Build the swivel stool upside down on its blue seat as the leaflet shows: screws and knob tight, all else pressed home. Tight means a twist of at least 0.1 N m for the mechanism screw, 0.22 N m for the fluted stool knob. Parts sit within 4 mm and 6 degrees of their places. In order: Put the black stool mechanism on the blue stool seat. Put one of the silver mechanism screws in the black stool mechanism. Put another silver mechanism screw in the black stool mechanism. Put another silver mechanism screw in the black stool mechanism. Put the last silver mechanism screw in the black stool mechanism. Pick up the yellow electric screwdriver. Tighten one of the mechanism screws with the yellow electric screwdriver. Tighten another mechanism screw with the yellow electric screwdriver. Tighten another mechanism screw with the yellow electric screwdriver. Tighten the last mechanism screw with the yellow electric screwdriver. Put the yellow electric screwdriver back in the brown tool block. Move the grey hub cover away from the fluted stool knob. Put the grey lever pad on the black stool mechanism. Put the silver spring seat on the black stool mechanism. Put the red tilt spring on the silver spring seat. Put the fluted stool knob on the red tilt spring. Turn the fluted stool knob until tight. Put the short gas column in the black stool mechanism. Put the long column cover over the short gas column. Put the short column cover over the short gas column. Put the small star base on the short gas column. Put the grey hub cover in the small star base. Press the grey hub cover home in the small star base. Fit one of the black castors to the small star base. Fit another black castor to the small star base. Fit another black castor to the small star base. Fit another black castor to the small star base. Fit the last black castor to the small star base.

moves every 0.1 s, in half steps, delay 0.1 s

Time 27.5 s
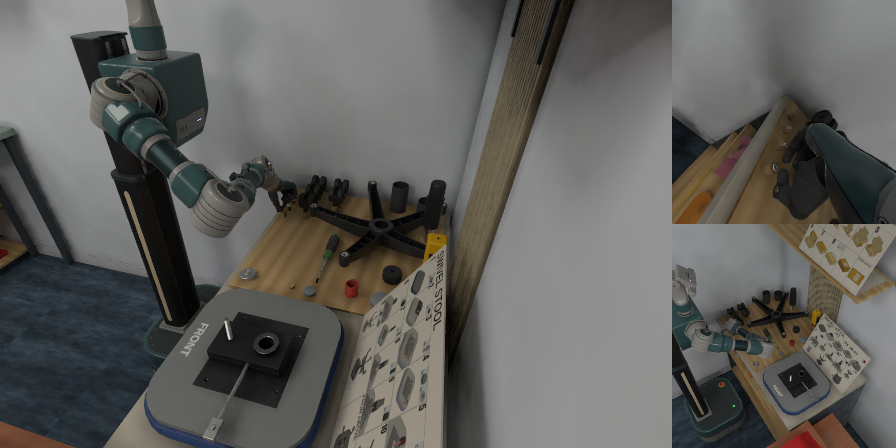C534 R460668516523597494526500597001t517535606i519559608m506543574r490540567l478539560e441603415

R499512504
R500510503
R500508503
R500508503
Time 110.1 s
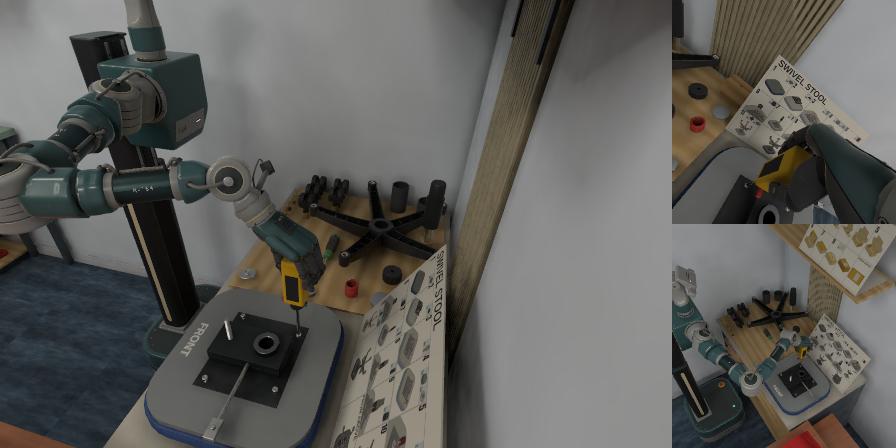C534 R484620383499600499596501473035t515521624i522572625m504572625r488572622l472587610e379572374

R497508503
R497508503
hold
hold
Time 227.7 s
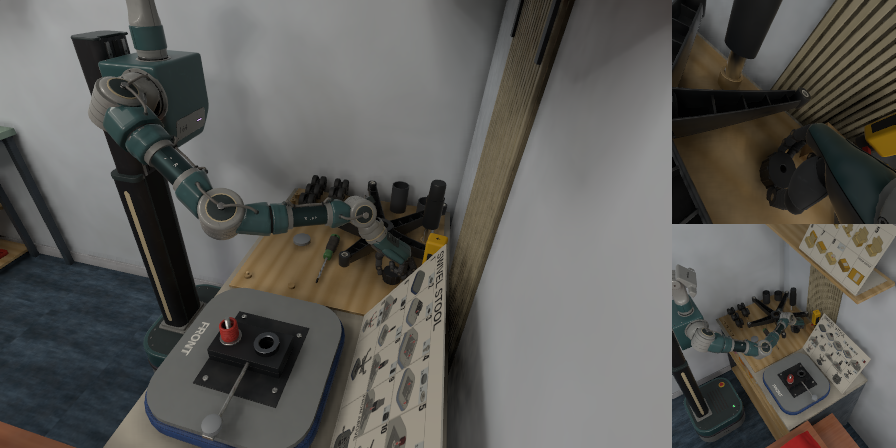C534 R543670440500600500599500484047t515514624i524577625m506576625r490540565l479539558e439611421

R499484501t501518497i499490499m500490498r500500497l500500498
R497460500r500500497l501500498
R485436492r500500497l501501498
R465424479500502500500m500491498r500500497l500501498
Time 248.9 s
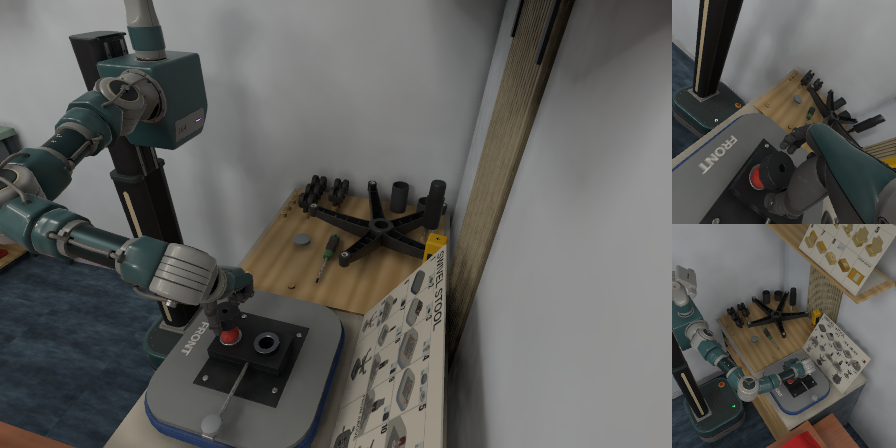C534 R449637373501600500506500600066t515506625i523587626m506588626r490540566l479539560e376577375

R497498503497410503500
R499498501497432503500
R499500501497464503500
R497500500499488501500
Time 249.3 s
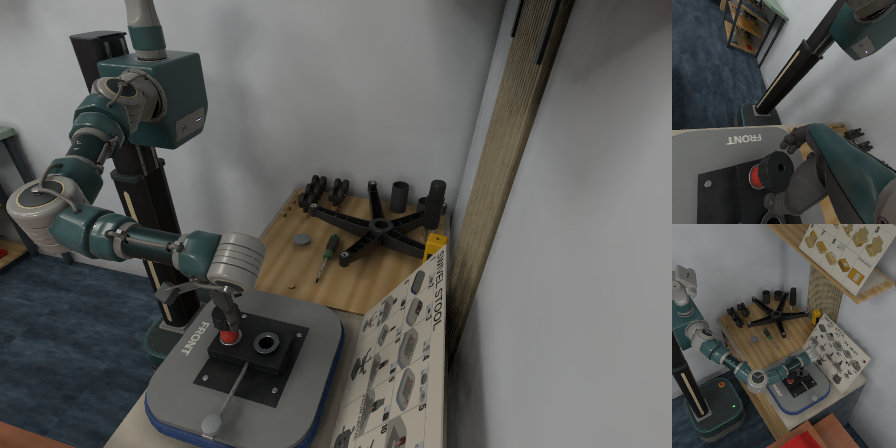C534 R450636374500600501448500585066t515506625i523587626m506588626r490540566l479539560e390582377

hold
hold
hold
Rm500498500
Rt500504500i500496500m500495500
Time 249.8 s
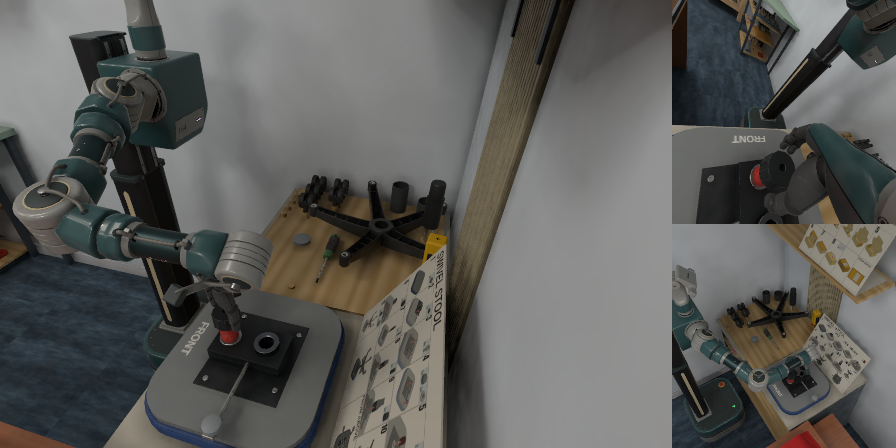C534 R450637373500600500440499580066t515506625i523587626m506588626r490540566l479539560e391583377

hold
Rt500504500i500496500m501495500
Rt500504500i500496500m501495500
Ri500495500m500494500
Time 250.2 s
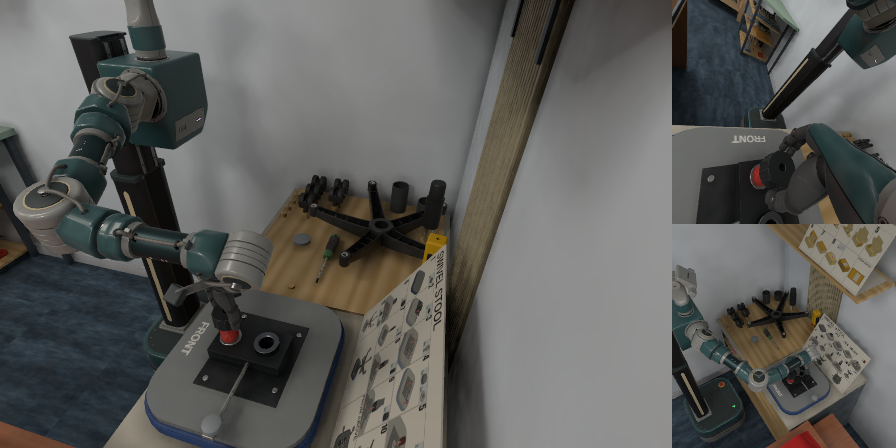C534 R450637373500600500440500580057t515510625i523583626m506582626r490540566l479539560e391583377

Rt500504500i500495500m500494500
Rt500504500i500495500m500494500
Rt500504500i500498500m500499500
Rt501511499i500495499m500494498l500500499
Rt502526495i499487498m499487496r500500498l500500497
Rt503540488i498480496m499479493r500500497l501500497
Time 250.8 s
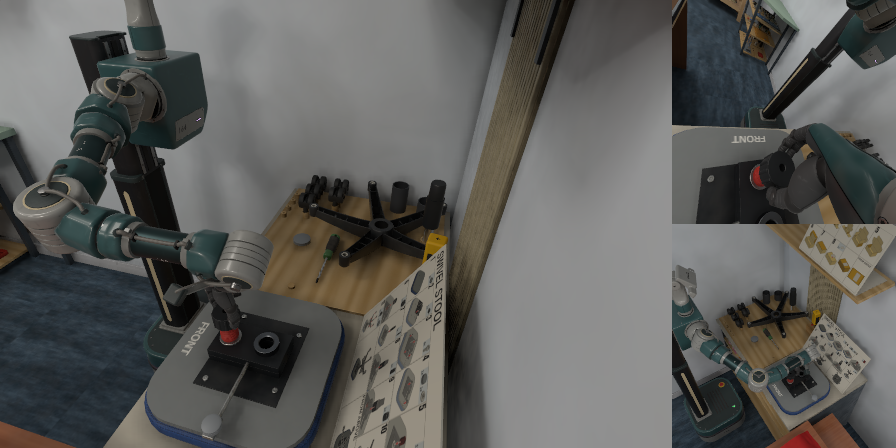C534 R450637373500600500440500580048t515515625i524578625m506577626r490540566l478539559e391583377

R499498504500502500500t503540487i498480495m499479492r500500497
R499498504500518500500t504541487i498477495m500477492r500500497l501501498
R499498504499540499500t504541486i498478495r500500497l501500498
R497498503499568499500l500500498e460484491
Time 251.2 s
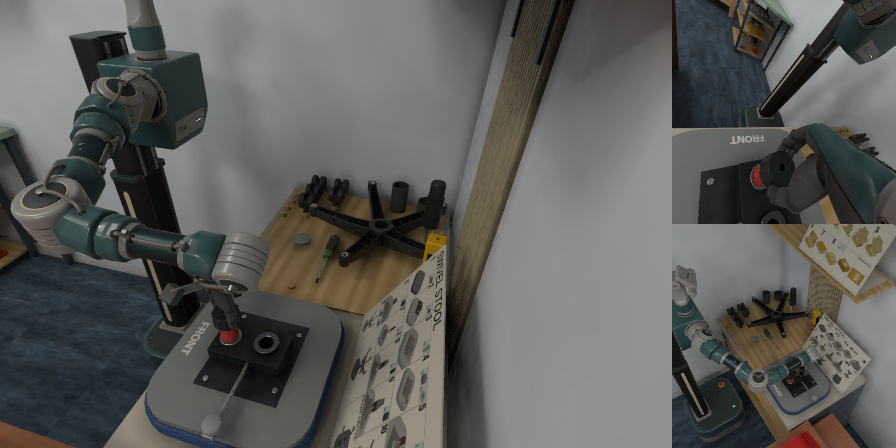C534 R450637373499600500447500585045t515516625i524576625m507576625r490540562l479540556e390583377

R499500501500592500500r500500497l500500498
R499498501501606499500t503538488i497481495m498480493l500500498
R497498503501610499500t504542486i497479495m498478493r500501497l500501498
R497498503500608500500l500501498
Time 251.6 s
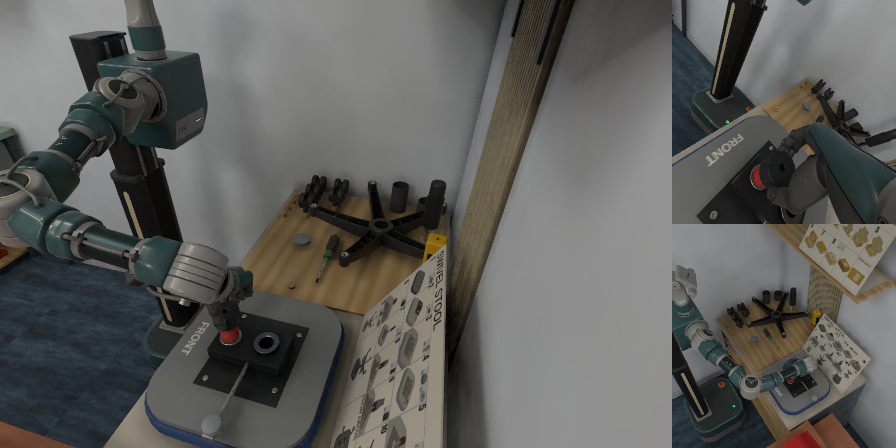C534 R450637373499600499502501600045t515515624i524576625m507576625r490540559l479540553e378578375

R499498501499608499500
R499498501500610497500r500501499l500501499
R497500503500608497500
R497498503499592499500
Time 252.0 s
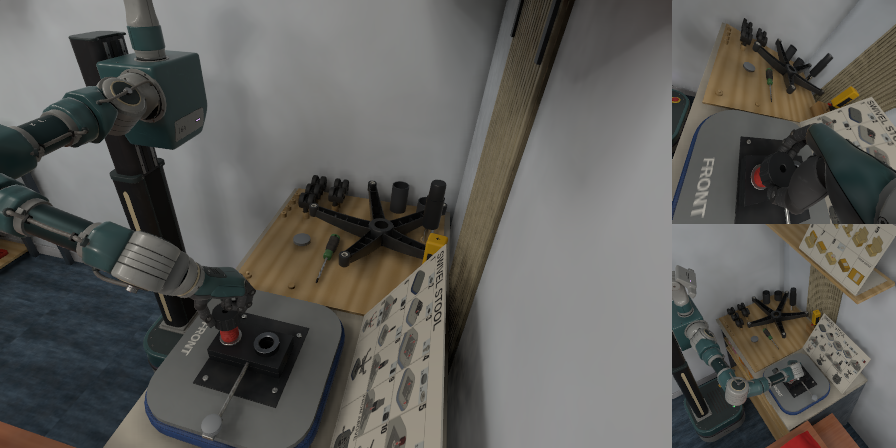C534 R449637373499600500580501560045t515516624i524576625m505576625r490541557l478541551e360564376

R497498503499572499500r499501499
R497500503500560500500
R497500503500556500500
R497500503500554500500
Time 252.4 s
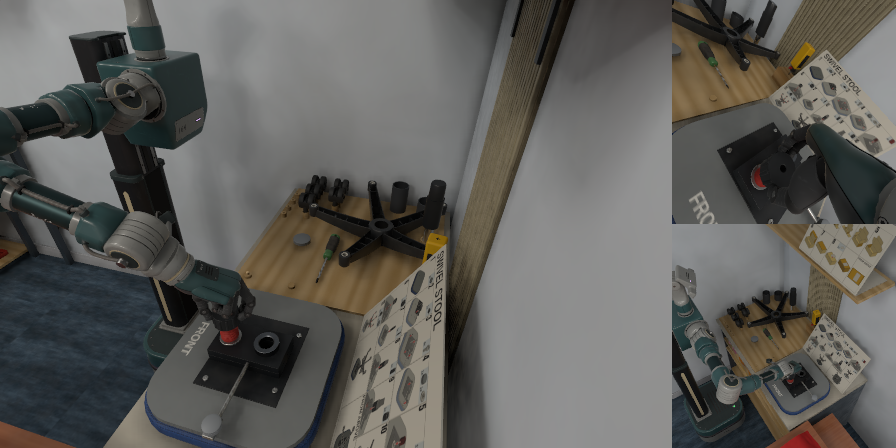C534 R449637373499600500599501517045t514516624i524576625m505576626r490542556l478542551e353554379

R496500504499552499500
R497500506499550501500
R497500506499550501500
R497500506500558500500
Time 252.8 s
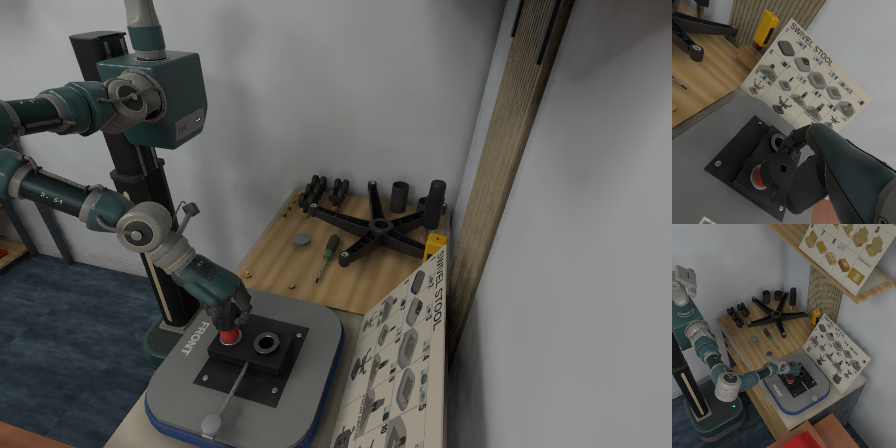C534 R449637373499600500597501474045t514516624i524576625m505576626r490542556l478542551e353549380

R497500506500570500500
R499500504499580501500
R499500504499592501500
R499500504499600501500
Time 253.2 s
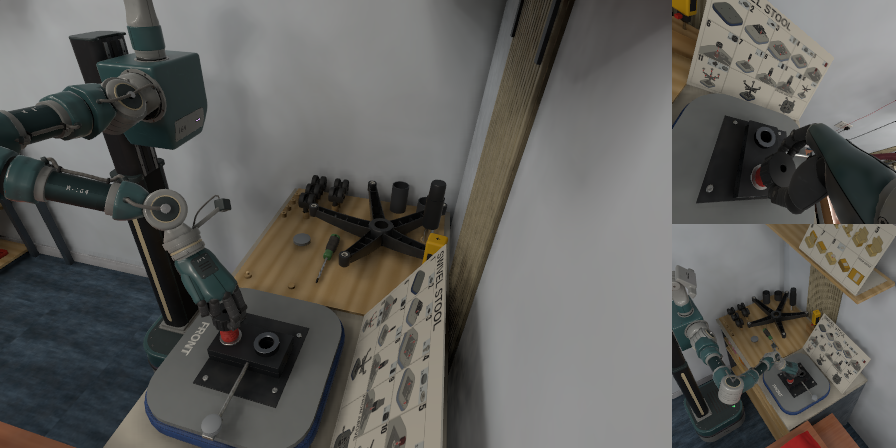C534 R449637373499600501570501429045t514516624i524576625m505576626r490542556l478542551e354555378

R499500504499596501500
R497500506499580501500
R497498506499546501500
hold
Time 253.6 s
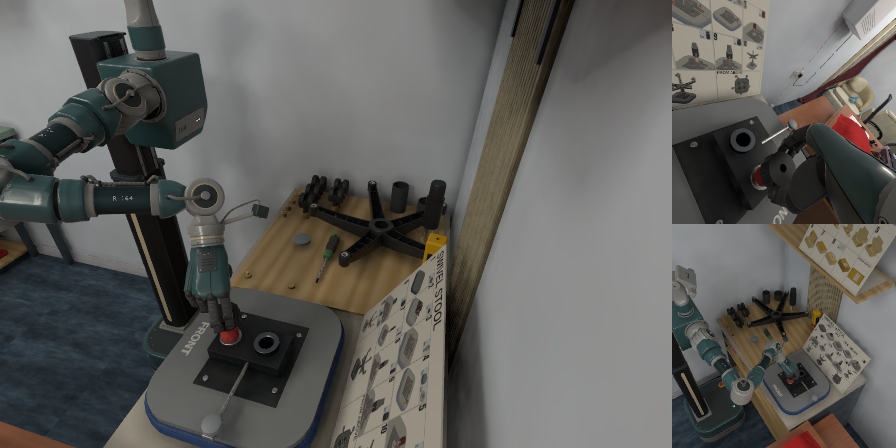C534 R449637373500600500519500402045t514516624i524576625m505576626r490542556l478542551e365572375

hold
hold
R500500506501506501500
R500500506501512501500
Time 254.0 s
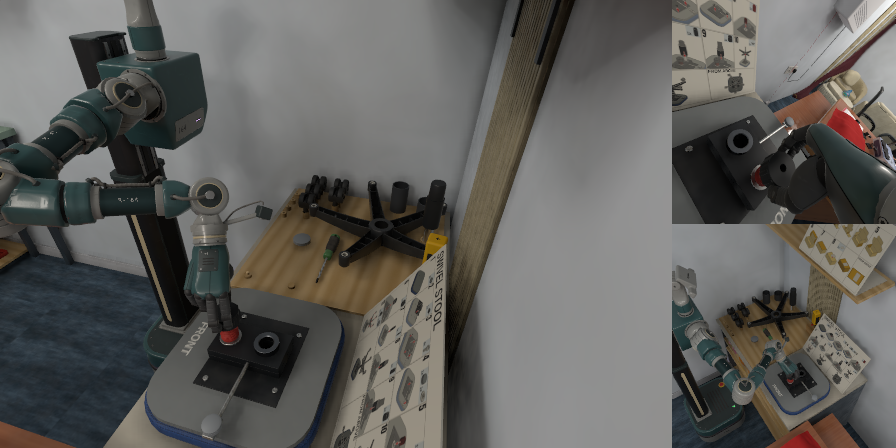C534 R449637373500600500512500401045t515516624i524576625m505576626r490542556l478542551e367574375

R500500506500518500500
R499500504500524500500
R500500506500526500500
R500500506500526503500
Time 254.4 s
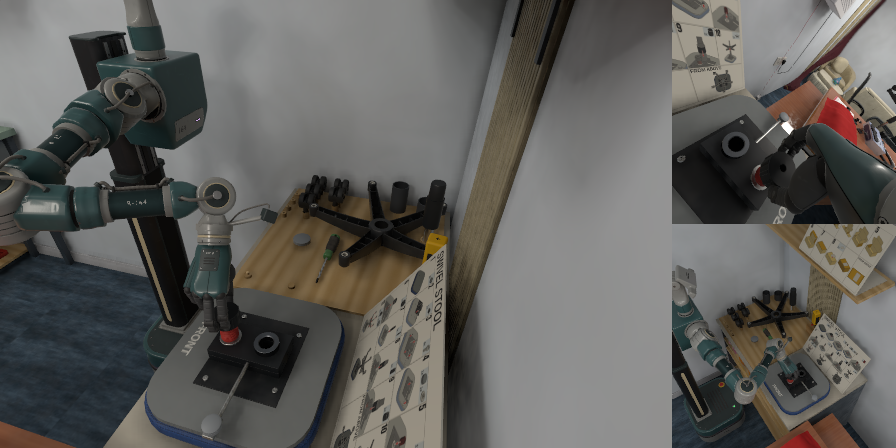C534 R449637373500600500497500400045t514516624i524576625m505576626r490542556l478542551e370578376

R500500506500528503500
R500500506501528501500e523514502
R500500506500524500500
R500498506500518500500
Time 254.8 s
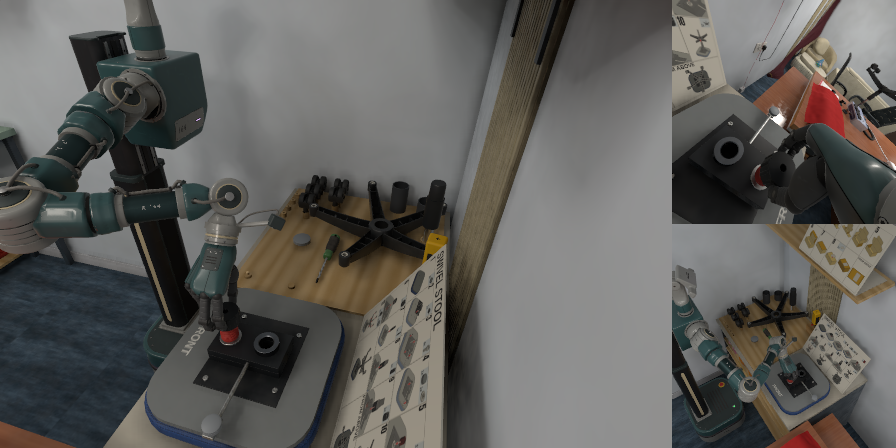C534 R449637373499600500477500403045t514516624i524576625m505576626r490542556l478542551e375582376

R500498506500510500500
hold
hold
R499498501500500500500t505541486i497478494m501477491r500501500
hold
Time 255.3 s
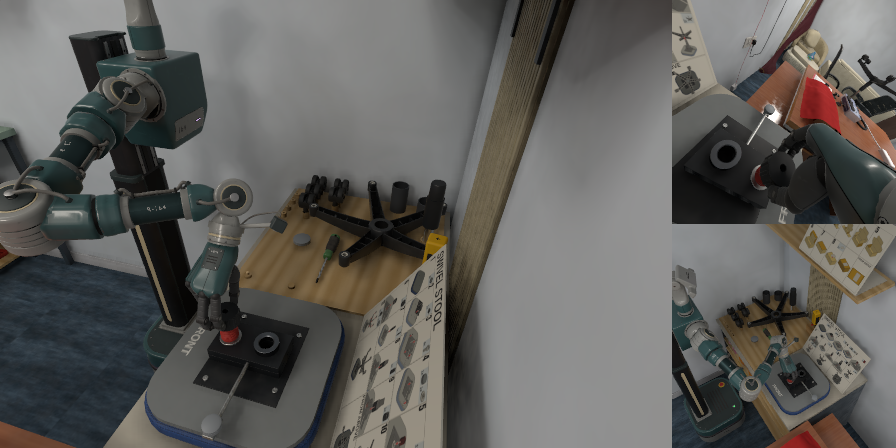C534 R449637373500600500471499404045t514516624i524576625m505576626r490542556l478542551e377583376

hold
R500498503
R499498501
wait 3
Rt504540487i498480495m499479493
R500498506500496500500t502520496i499490498m500490497
R500498506500494500500t500499500i499500500m501500500
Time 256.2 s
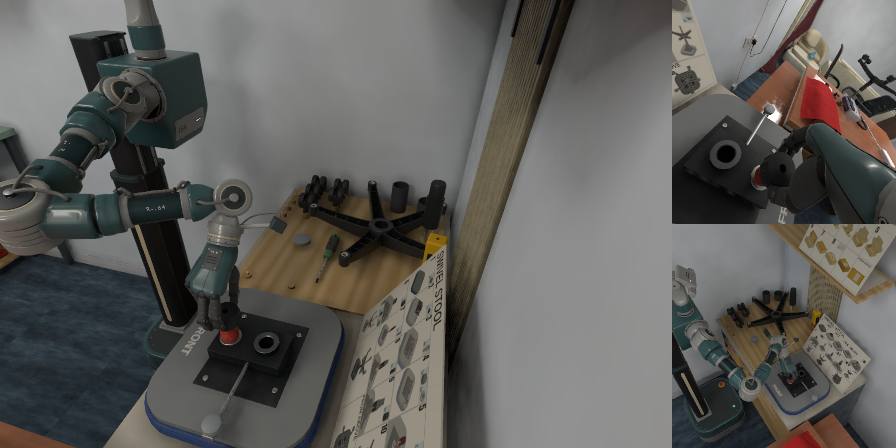C534 R449637373500600500471500404045t515516624i523576625m506576625r490543556l478542551e377583376

R500500506500490500500i500501500m501501500
R500500506500486500500t500498500i500501500m500501500
R499498504500478500500t500498500i500501500m500501500
R499498504500464500500t500497500i500502500m500502500
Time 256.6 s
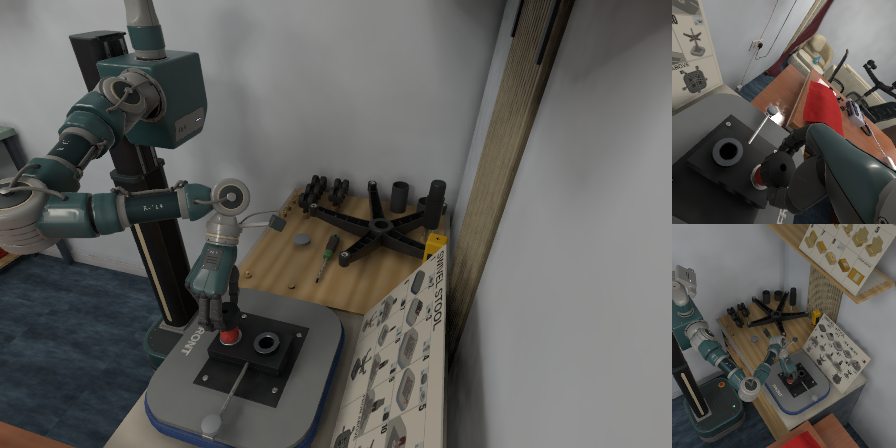C534 R449637373500600500477500403050t515514624i524579625m507579626r490543556l478542551e376582376

R500498503500440500500t500493500i500508500m500508500r500499504l500499503
R499498501500418500500t500492500i500513500m500512499
R497498500500408500500t500495500i500509500m500509499r500497505l501498506
R497498500500406500500i500501500m500502500r500499505
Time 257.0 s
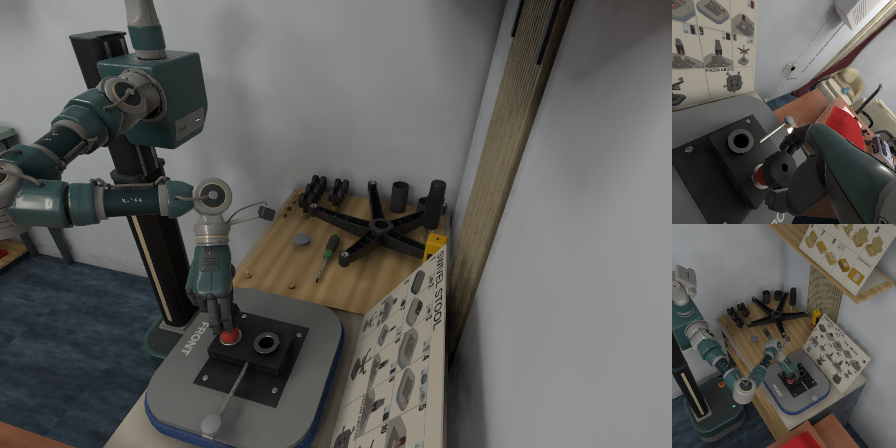C534 R450637374499600500518500402064t515507624i524587625m507586626r490542559l478541553e366573375

R499498501500404500500i500497500m500498500r500499505l500500503
R499496501501406499500t500501500i500497500m500497500r500501503l500500502
R499498501501418499500r500500502
R497498500500428497500
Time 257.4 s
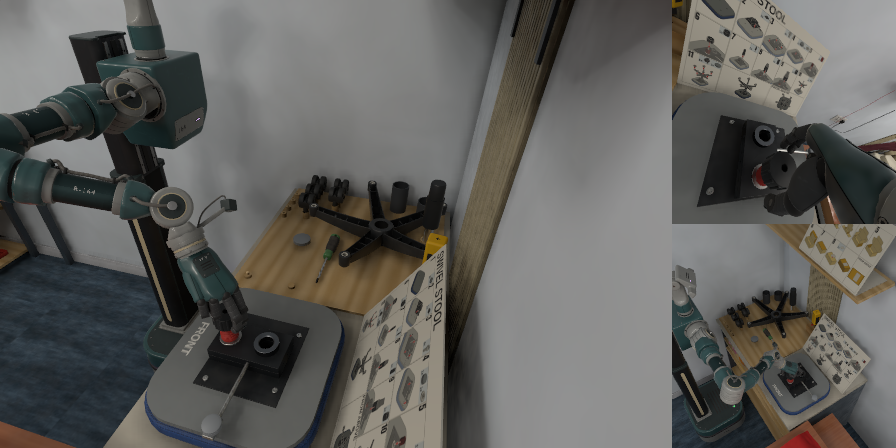C534 R449637374498600500577502436067t515505624i524588625m507588625r490540565l478540558e355556378

R499498501500434497500l500500501
R500496500501444499500
R500498500500450500500
R500496500499460499500
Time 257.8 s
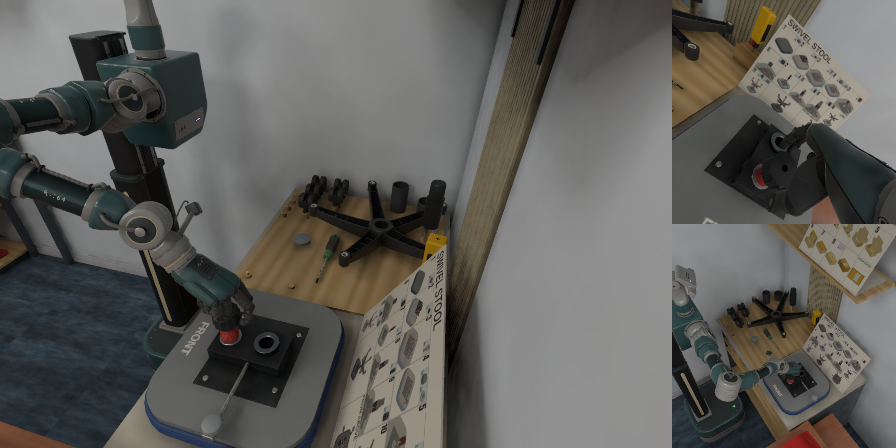C534 R449637374498600500597501475066t515506624i524588625m507587625r490540566l478539559e353548379

R499496501500478497500
hold
R499500504
hold
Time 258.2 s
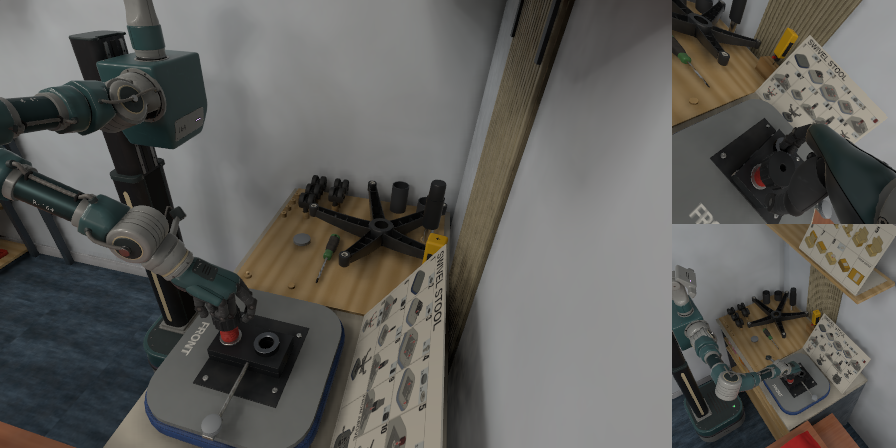C534 R449637373499600500600501498066t515506624i524588625m507587625r490540566l478539560e354548380

Rt500504500i500496500m500496500
Rt500505500i500495500m500495500
Ri500495500m500495500
Rt500504500i500495500m500495500
Rt500504500i500495500m500495500
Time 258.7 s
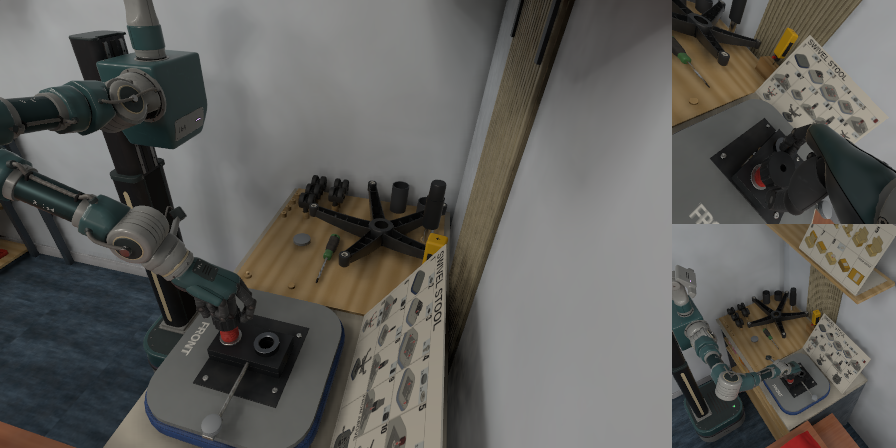C534 R449637373499600500600501498059t515510624i523584625m507584625r490540566l478539560e354548379

Rt500504500i500495500m500495500
Rt500504500i500495500m500495500
Rt500504500i501500500m499500500
Rt501512499i500495500m500495499r500500499l501500499
Rt502527494i499487497m500488496r500500497l501500498
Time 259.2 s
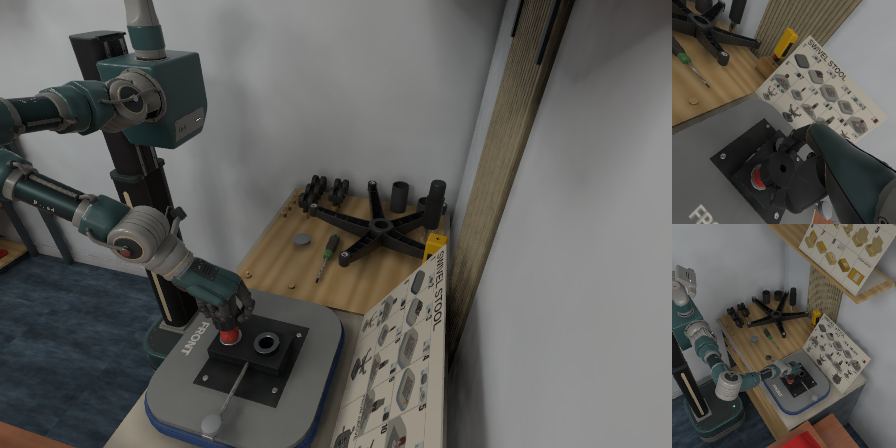C534 R449637373499600500600501498049t515514625i524578626m506578625r490540566l478539559e354548379

Rt503540487i498479495m500480493l501500497
Ri498479495r500500497
R500498503500506500500t504540487i497477495m499479494r500500497l501500498
R499498504499524501500r500500497l500500498
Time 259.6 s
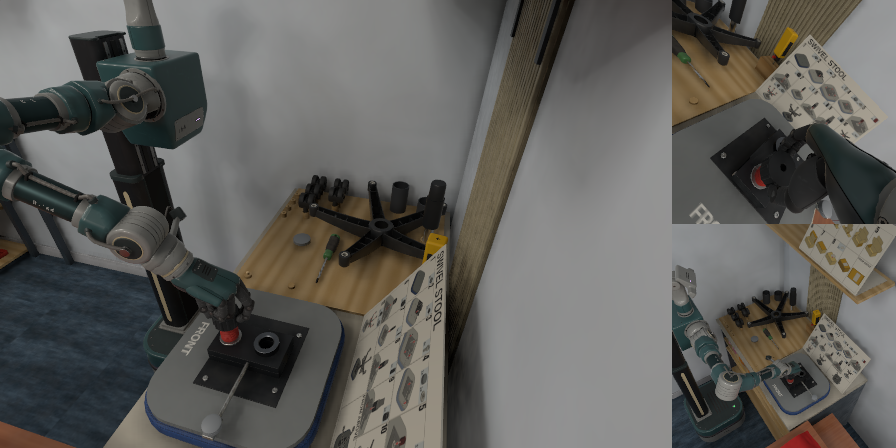C534 R449637373499600500600501497045t515517624i524577625m506577625r490540562l479539557e354548379

R499498504499542501500r500500497l500500498e494506500
R499500504500554500500e487526499
R499500504501558499500t504540486r500501497l500501498e487542496
R499500504500562500500
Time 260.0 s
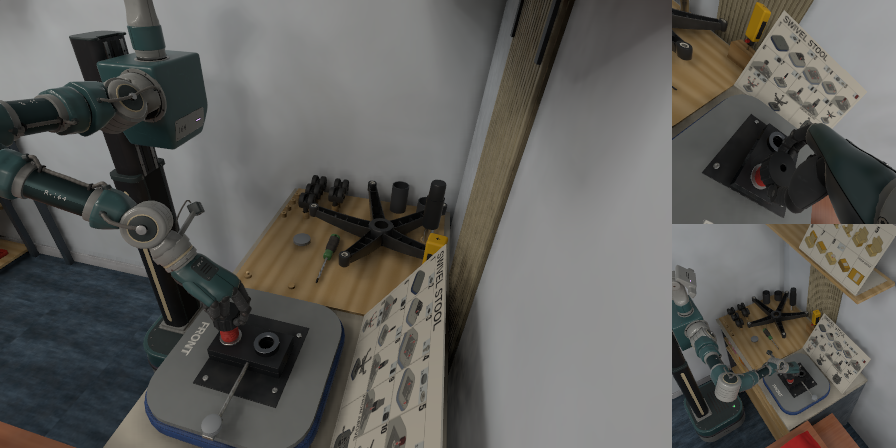C534 R449637373499600500594501467045t515517625i523577625m506576625r490540559l479540554e353550380

R500500503500574500500
R499500504500588500500r500501499l500501498
R500500503500596500500
R500500503499598501500
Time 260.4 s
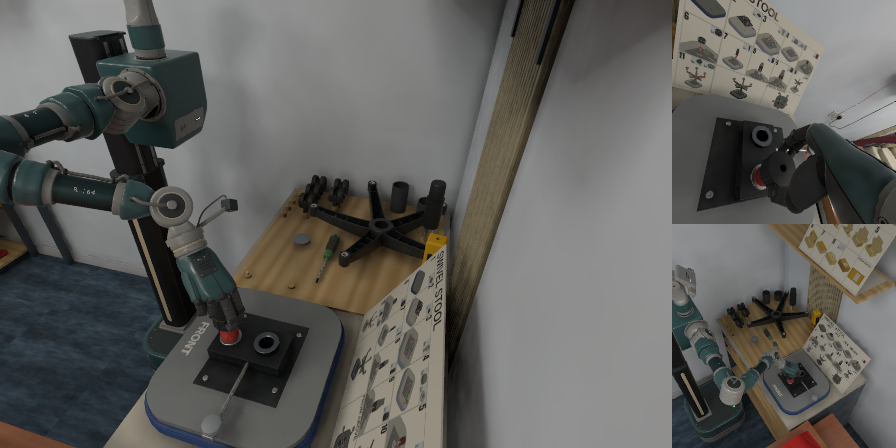C534 R449637373499600500568501427044t515517624i523577625m506576625r490541557l478541552e355559378

R500500503499598501500r499501499
R499500504501596501500
R499498504501586501500
R499498504500570503500
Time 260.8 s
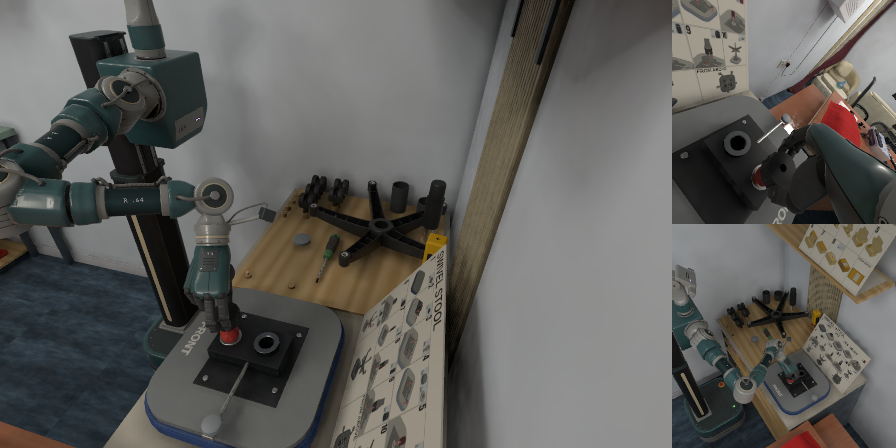C534 R449637373500600500504500400044t514516624i523576625m505576625r490542556l478541551e369574375

R499498504500542503500
hold
R499498504
hold
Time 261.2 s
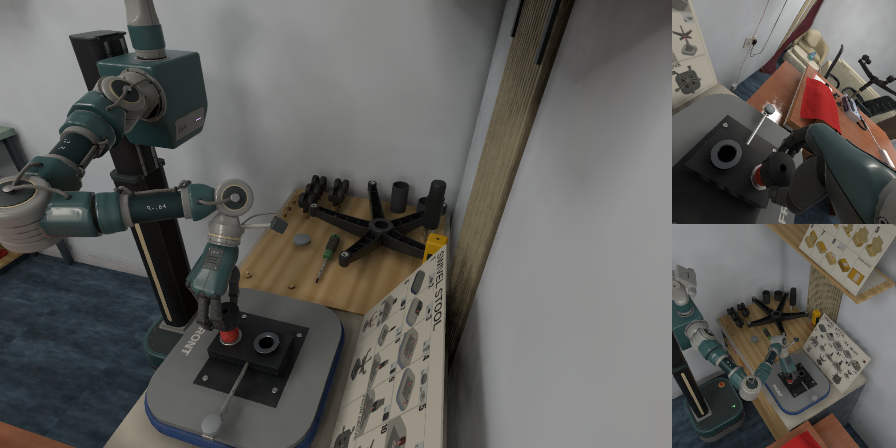C534 R449637373499600500471500404044t514517624i523576625m505576625r490542556l478541551e377581376

Rt505532491i498483496m500485495r500501500
R499498504500496500500t501511499i499494500m500495499
R499498504500494500500t500499500i500501500m500501500r500499500
R499500504500490500500t499499500i500501500m500501500r500499500
R499500504500486500500t499498500i500501500m500501500
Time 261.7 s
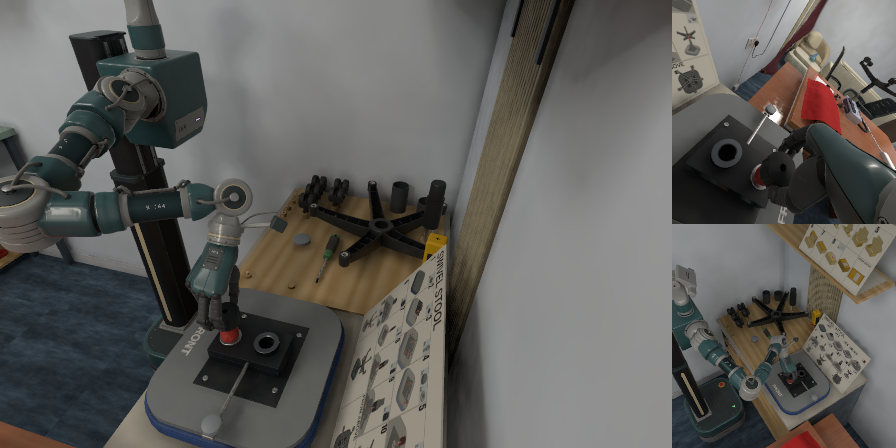C534 R449637373499600500473500404047t514516625i523578626m505578625r490542556l478541551e377581376

R500498503500476500500t499498500i500501500m500501500
R499498501500462500500t500494500i500504500m500505500r500500501l500499501
R499500501500436500500t501490499i500511499m501511499r500498503l501498503
R499500501500412500500t501492500m501511500r500499506l501498505
